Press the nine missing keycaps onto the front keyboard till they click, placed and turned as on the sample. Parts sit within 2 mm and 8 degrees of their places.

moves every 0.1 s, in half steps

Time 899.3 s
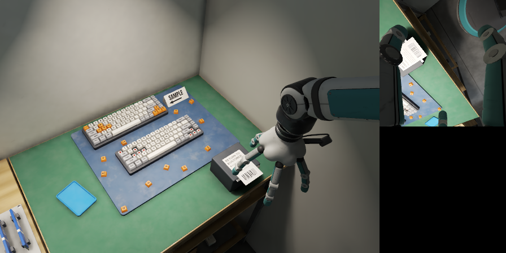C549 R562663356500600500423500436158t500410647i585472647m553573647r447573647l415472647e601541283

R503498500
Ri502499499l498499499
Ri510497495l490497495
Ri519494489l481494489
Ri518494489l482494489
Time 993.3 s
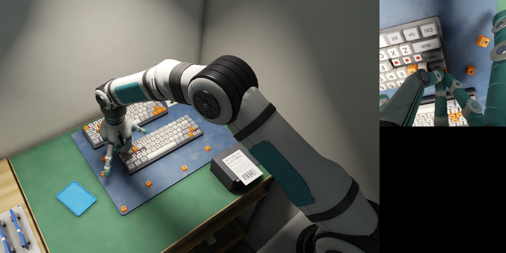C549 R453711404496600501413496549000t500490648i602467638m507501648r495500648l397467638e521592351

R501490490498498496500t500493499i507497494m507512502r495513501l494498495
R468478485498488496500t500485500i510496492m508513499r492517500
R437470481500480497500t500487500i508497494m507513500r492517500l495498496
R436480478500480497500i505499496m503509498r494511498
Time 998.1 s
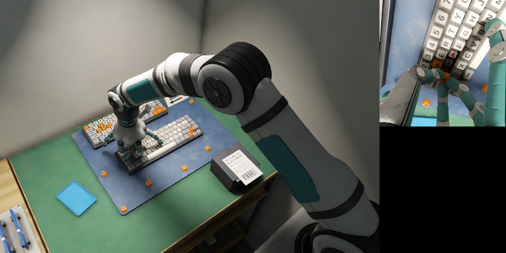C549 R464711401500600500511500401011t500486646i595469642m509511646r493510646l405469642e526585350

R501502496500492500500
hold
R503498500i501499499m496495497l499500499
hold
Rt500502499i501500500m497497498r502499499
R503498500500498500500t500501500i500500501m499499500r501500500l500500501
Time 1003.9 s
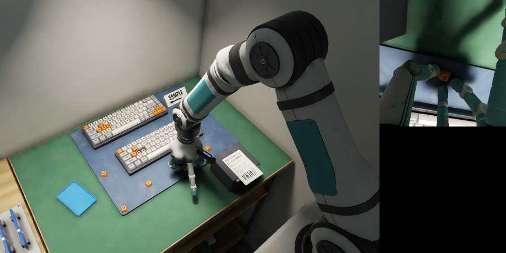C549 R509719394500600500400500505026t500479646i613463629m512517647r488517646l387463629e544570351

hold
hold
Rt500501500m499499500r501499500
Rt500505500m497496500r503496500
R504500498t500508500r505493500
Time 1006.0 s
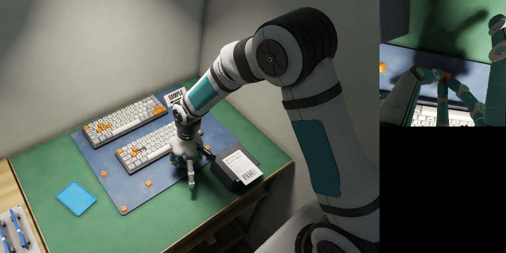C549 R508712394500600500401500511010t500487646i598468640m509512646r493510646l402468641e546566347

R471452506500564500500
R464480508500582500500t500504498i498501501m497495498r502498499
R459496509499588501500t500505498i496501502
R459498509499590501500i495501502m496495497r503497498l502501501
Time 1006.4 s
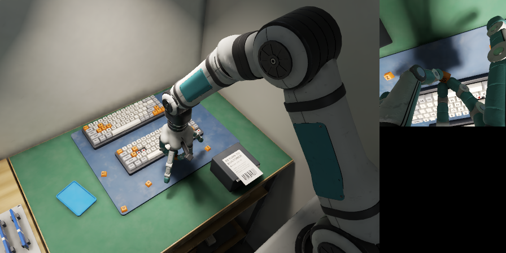C549 R501706396500600500421500562010t500487646i596469642m509512647r493510646l403468641e545566345

R459500509500590500500i495501503
R459498509500590500500t500505497i496501502l503501501
R461498508500590503500i497501502l503501502
R461498508500588503500m497495497r503498498l504501502
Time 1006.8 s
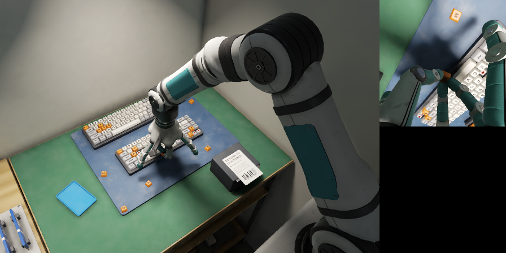C549 R491706398500600500476500597010t500488646i591470644m508512646r493509646l406469643e540569347

R459500509500588500500
R459500509500590500500
R461500508500590500500
R461498508500590503500i499501500l502501501
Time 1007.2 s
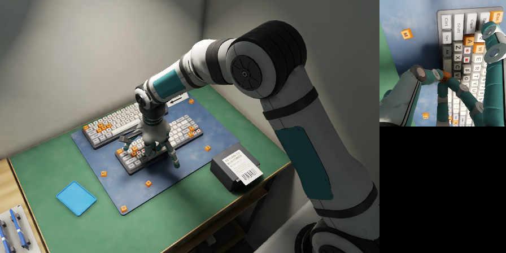C549 R482706400500600500541500591010t500488646i590471645m509512647r493509646l409470645e536574348

R459498509500590503500
R459498509500588500500
R464502508500586500500
R466506508501578501500
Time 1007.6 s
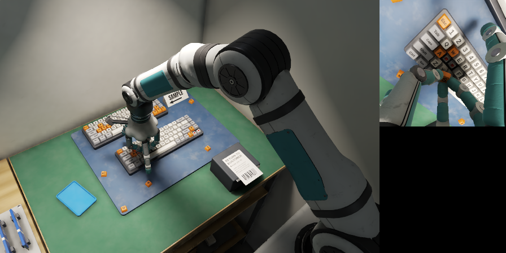C549 R473706402500600500588500547010t500488646i589472645m509512647r493509646l411471645e531579349

R476516506501558501500
R486524504500536500500
R494518500499516501500
R500504500t500504498i501499500r502499499
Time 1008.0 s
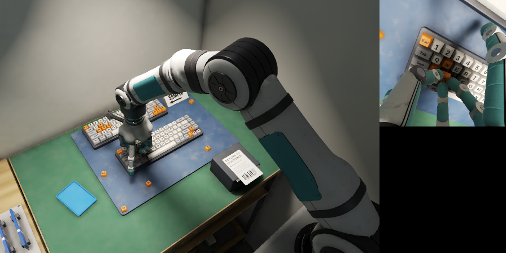C549 R469711403500600500598500519010t500488646i589472645m509512647r493509646l411471645e528583351

R503496500501500501500t500503499i503499499m497496498r502500500l497499498
Ri505498498l495499497
R503498500500500500500i505498497l495498497
R503500500r502499499l496499498
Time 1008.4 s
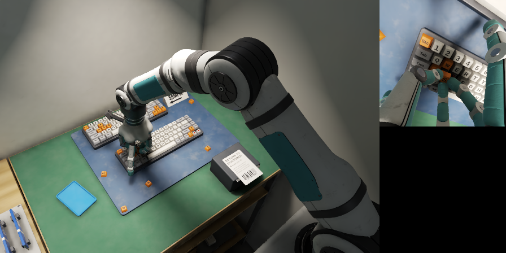C549 R469710403500600500598500519011t500488646i593470643m509512647r493510646l407470643e528583350

R504502498500502500500
R504504498500504500500i502499499l498499499
hold
R503500500
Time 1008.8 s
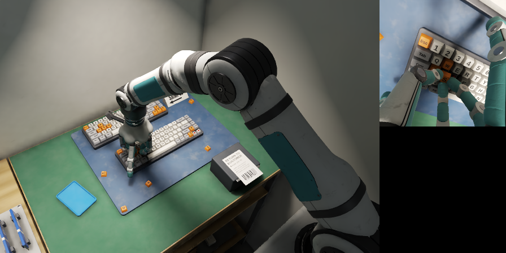C549 R469711403500600500599500517011t500488646i596469642m509512647r493510646l404469642e528583351

hold
hold
Rt500502499m498498499r501499500
Rt500501500m499500500r500500501
Rt500499500m500501500r500501500
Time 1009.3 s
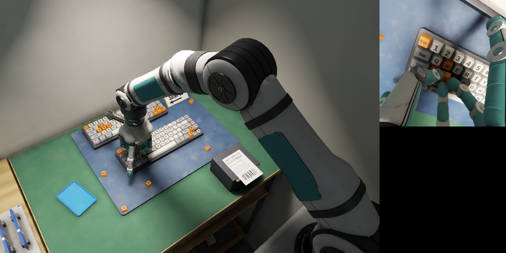C549 R469711403500600500599500517011t500487647i596468641m509513647r493510647l404469642e528583351

Rm501501500r499501500
Rt500499500r499502500
Rt500498500m501501500r499502500
R503494500t500497500m501501500r498503500
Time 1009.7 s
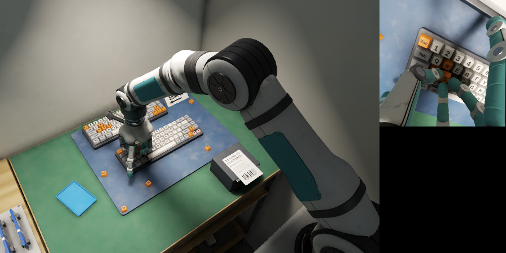C549 R469711403500600500599500517014t500486646i596468642m510514647r492511646l404469642e528583351

R503490500
R501490499i506498496r498502500l494498496
Ri511497492m500500499l489496492
Ri512496491m500499499l488496491
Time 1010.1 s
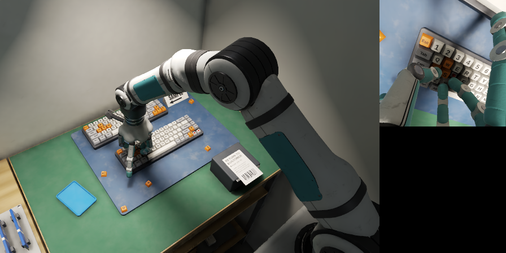C549 R469710403500600500599500517018t500483646i603467637m510514647r491514646l398466637e528583350

Ri510497492l490497492
Rt500501500i508497493m499498500r501499500l491498493
R497498503t500505500m497496500r502496500
R495498506
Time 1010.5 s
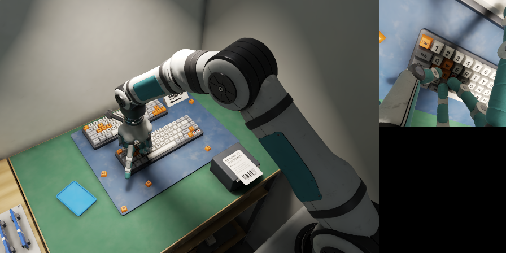C549 R468710403500600500599500517013t500486647i612463630m509512647r491512647l387464629e528583350

R496498504t500505500m497496500r503496500
Rt500505500m497496500r503496500
R501498501t500505500m497496500r503496500
R503502500t500505500m496495500r503496500
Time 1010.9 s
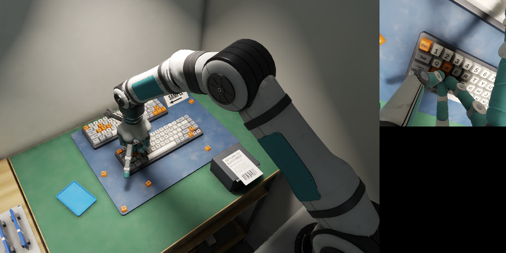C549 R468710404500600500599500517004t500492647i612463629m507508647r493508647l387464629e528584351

R503508500t500505500m495494502r505495502
R503516500t500502498m495494500r505494500
R501530499t500512493i499501502m492490492r509490492l504501503
R503544497t500509495i494502505m494494494r507494494l506502505
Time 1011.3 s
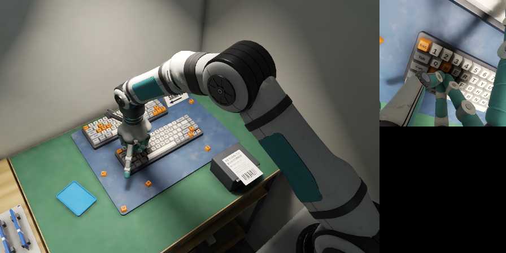C549 R468711405500600501599500517000t500493647i613463629m504503649r493503649l389464630e527585351

R500544497t500507498i494502505m495498497r506498497l506502505
Rt500505498i494502505m497498498r506498498l506502505
Ri495502504l505501504
Rm497498498l505501504
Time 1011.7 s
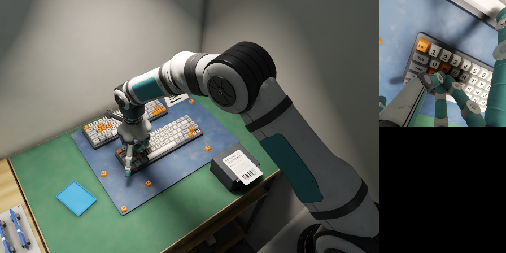C549 R468711405500600501599500517000t500494647i605466635m505504649r493504648l395466636e527586351

R502538494t500504497i496501503r504498498l504501503
R501518496t500499498i501500500m500502498r502501498l499500500
R506492502t500490499i506498495m506511501r496508499l494498495
R525474533499496501500t500483501i509497493m508513499r495511498l490497492
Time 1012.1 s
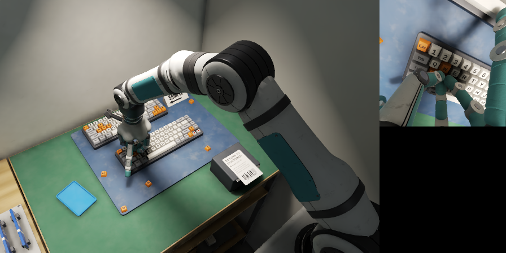C549 R468710405501600500598499517006t500489646i606465635m507509648r492507647l393465635e527585351

R546462568499492501500t500486501i507498493m509515501r493512500l495498495
R565472593499488501500m505507499r495509500l493498494
R571488603500486500500i502499498m502503499l497499497
R570500608500486500500r500502500
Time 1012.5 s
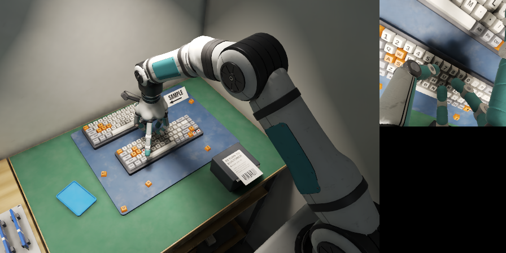C549 R482706425500600500597500526028t500478647i613463629m513518647r486517647l388464630e535585358

R570502608500486500500t500501500m499500499
R570502608501486501500
R571502606501486501500m499499500r501500500
R570502605501486499500
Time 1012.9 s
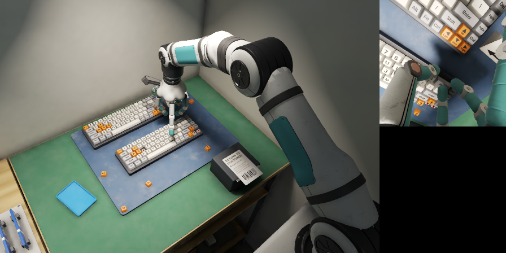C549 R497707448499600499593501536027t500479647i613463629m512518647r487517647l388464630e542594370

R569502606501486499500
R565502601501486501500
R559502590501488501500
R546500568503490500500
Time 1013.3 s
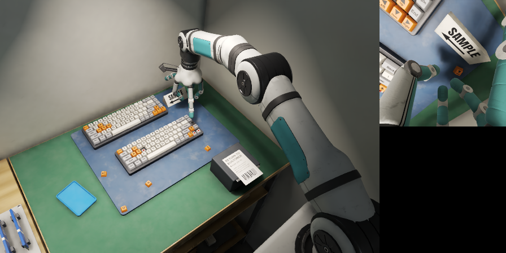C549 R511707469499600499589501545026t500479647i613463629m512517647r488517647l388464630e549609379

R531500546501494499500
R519498527
R514500515500498500500
R506498505
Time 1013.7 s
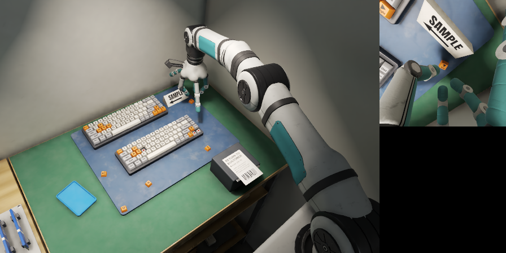C549 R515708475500600499588500547026t500479647i613463629m512517647r488517647l388464630e551618383

hold
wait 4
R500498497
hold
hold
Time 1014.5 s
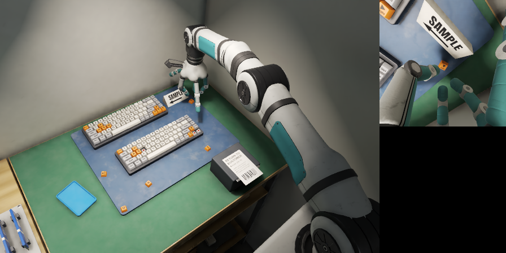C549 R515708475500600500588500547026t500479647i613463629m512517647r488517647l388464630e551619383

R501498496
hold
hold
R503522497
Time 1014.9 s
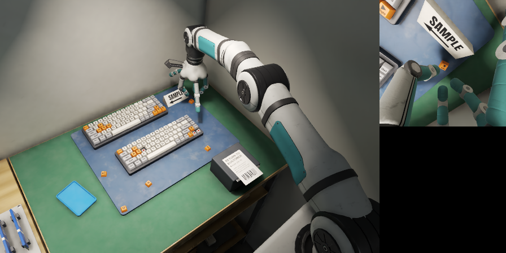C549 R514708474500600500588500547026t500479647i613463629m512517647r488517647l388464630e551619383

R504546496500502500500
R504558496
R504548498
R503528497
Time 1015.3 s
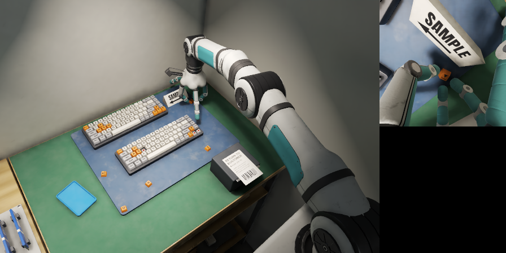C549 R515718474500600499588500547026t500479647i613463629m512517647r488517647l388464630e551626383

hold
hold
Rt500502500m499499500r501498500
R501500499t500505500m497496500r503495500
